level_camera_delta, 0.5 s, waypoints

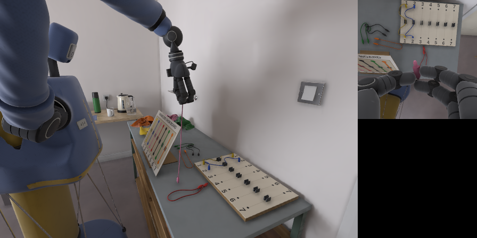R 21 148 721, 16 99 5, 38 -2 -93, 1, tips 0 -15 159, 15 13 160, -15 4 159. Base. Camera 566, 0 29 96, 100 1 0

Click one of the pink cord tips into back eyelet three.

R633552514505500486499t500501499i500498499m500500500 B500500500
